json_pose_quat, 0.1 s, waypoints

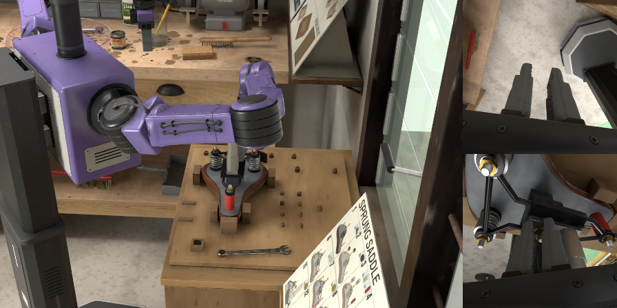R 371 -207 939, -25 4 -97, -15 -99 0, 12. L 412 348 1036, 0 0 -100, -42 -91 0, 21. Base. Camera -404 -1330 1793, 47 70 -53, 83 -56 1
{"right": {"position": [0.371, -0.207, 0.939], "rotation": [0.010, -0.989, 0.072, 0.125], "gripper": 0.012}, "left": {"position": [0.412, 0.348, 1.036], "rotation": [0.002, 0.976, -0.216, -0.001], "gripper": 0.021}, "base": [0.000, 0.000, 0.000]}

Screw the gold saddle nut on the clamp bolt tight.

{"right": {"position": [0.373, -0.208, 0.939], "rotation": [0.007, -0.990, 0.064, 0.123], "gripper": 0.022}, "left": {"position": [0.412, 0.347, 1.036]}}
